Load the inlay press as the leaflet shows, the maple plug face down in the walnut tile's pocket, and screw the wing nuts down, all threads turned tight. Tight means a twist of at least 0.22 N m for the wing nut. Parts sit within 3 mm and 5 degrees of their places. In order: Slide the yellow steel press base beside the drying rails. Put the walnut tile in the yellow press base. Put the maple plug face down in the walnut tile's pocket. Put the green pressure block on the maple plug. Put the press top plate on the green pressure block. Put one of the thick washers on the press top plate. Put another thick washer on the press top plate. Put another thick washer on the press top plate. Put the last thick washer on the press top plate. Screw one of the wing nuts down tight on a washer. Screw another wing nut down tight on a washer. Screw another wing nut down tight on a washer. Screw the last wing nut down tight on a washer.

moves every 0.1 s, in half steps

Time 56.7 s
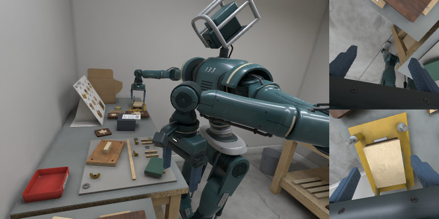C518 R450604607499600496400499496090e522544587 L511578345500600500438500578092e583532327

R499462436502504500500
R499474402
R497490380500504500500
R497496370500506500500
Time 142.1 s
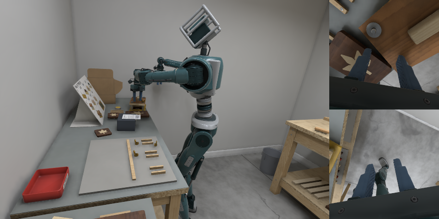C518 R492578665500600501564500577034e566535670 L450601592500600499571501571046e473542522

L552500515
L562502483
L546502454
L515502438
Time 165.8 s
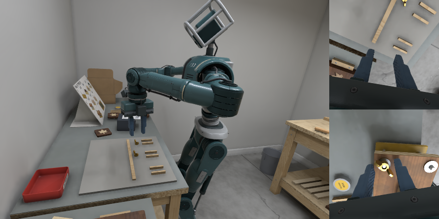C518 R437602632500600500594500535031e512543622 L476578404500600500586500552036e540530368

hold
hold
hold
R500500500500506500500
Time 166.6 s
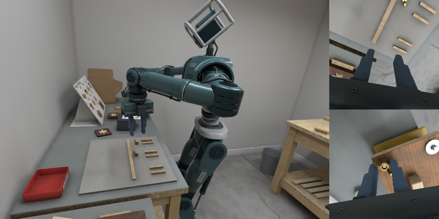C518 R437602632500600500598500482024e512543622 L476578404500600500586500552036e540530368

R500500500500592500509
R500500500502590500500
R500500500502590500500
R500500500500586502500
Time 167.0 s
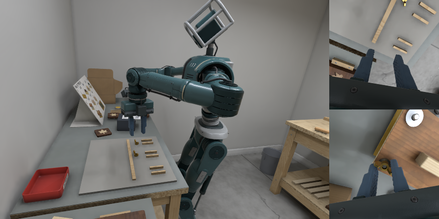C518 R438602633500600500566500425024e512544622 L476578404500600500586500552036e540530368

R500500500500554502500
R500500500500520500500
hold
hold
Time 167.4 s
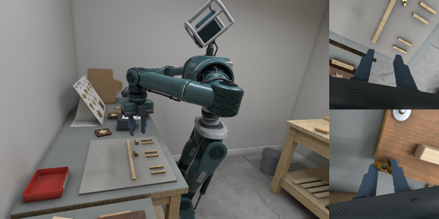C518 R438602632500600500553500415025e512544622 L476578404500600500586500552036e540530368

R500498500500492500511
R500492498500484500525
R502468486500480500500
R506446468500476500500
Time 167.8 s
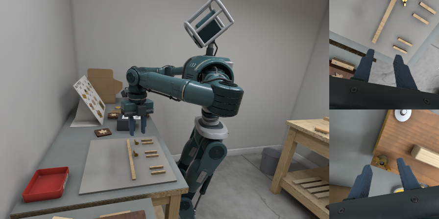C518 R438597630500600500564500423049e513543623 L476578404500600500586500552036e540530368

R513450430500462500500
R519472394500444498500e514490510
R523494378500436498500e506498504
R525506372498434498500e498504498
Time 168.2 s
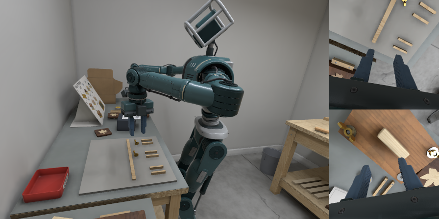C518 R442592608500600501589501455050e515541625 L476578404500600500586500552036e540530368

R525510370498434498500
R525510370498434498500
R525512370498434498500
R525512372498434498500
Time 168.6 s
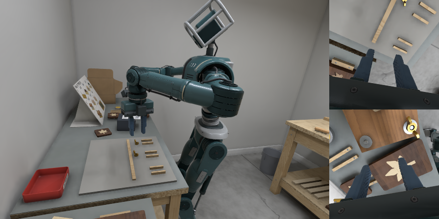C518 R447595579500600500600500503050e511544621 L476578404500600500586500552036e540530368

R523510372498434500500
R523510372498434500500
R525510372498434498500
R525508374500434498500
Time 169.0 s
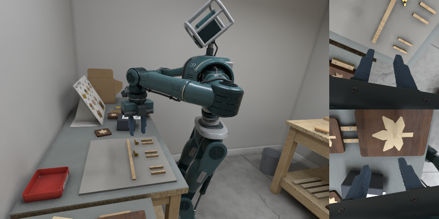C518 R452596555500600500589500546050e501548612 L476578404500600500586500552036e540530368

R523510374500434500500
R523510372498434500500
R525508372498436500500
R525508374498436500500
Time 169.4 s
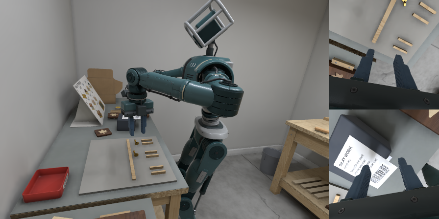C518 R457599524500600500551500586050e489551595 L476578404500600500586500552036e540530368

R525510374498434500500
R525510372500434500500
R523508372500434500500
R523508372498436500500
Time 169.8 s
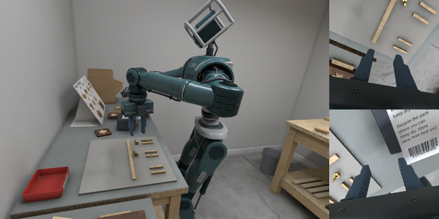C518 R462601496501600501503499600050e481552571 L476578404500600500586500552036e540530368

R525510374498436500500
R525514376498434500500
R523522382498438500500
R519530394498442500500
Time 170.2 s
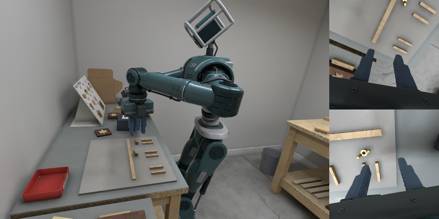C518 R467605469501600500456500590050e481550546 L476578404500600500586500552036e540530368

R513546426498450500500
R508556460498460500500
R502538486498478500500
R500514496
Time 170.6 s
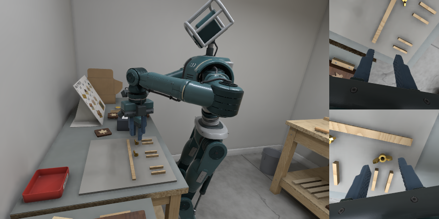C518 R469613461501600500436500577050e484553535 L476578404500600500586500552036e540530368

hold
hold
R500514500
R500528496500502500500
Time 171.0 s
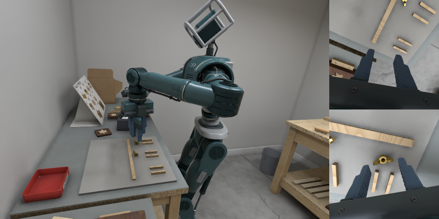C518 R469616461501600500436501577050e484553534 L476578404500600500586500552036e540530368

R500534496
R500530500500502502500
R500520502
R500510500
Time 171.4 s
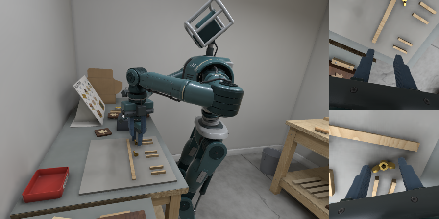C518 R469621461500600500437500578050e486556533 L476578404500600500586500552036e540530368

R500504500
hold
hold
R500500500500500500479
hold
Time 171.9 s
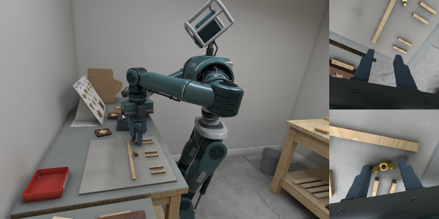C518 R469621461500600500437500578049e486556533 L476578404500600500586500552036e540530368

hold
hold
R500496500
R500484500
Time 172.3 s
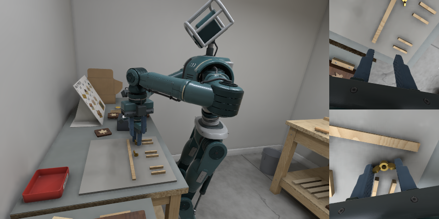C518 R469621461500600500437500578038e486556533 L476578404500600500586500552036e540530368

R500468500
R500456500
R500452500
R498470500
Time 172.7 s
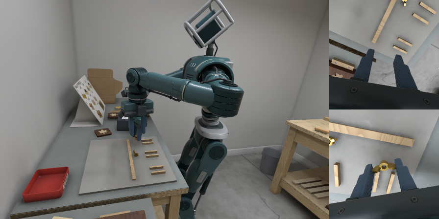C518 R469614461500600500437500578038e484552534 L476578404500600500586500552036e540530368

R500490500
hold
hold
R504492534500498500500
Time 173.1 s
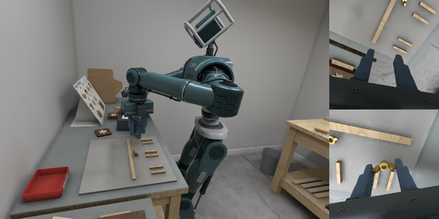C518 R469611461500600500437500578038e484552534 L476578404500600500586500552036e540530368

R507484570500496500500
R509478600500494500500
R511476616500492498500
R513474622500490498500
